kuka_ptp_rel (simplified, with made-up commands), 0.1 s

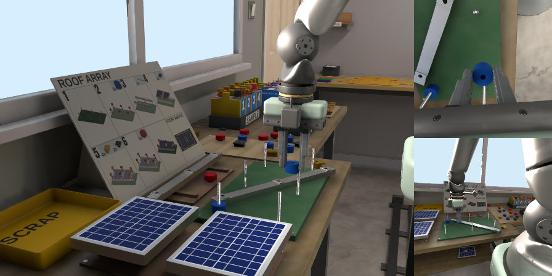R joints 55 16 -2 131 0 33 -57, 241 -307 929, -1 0 -100, 0 100 0, 27. Torso joints 532. Base. Camera 1061 -124 1197, -88 -39 -26, -41 91 -1

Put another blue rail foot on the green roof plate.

PTP_REL {A1 -2.01, A2 1.66, A3 0.33, A4 -2.45, A5 -0.15, A6 0.80, A7 2.46}
GRIP(0.4)
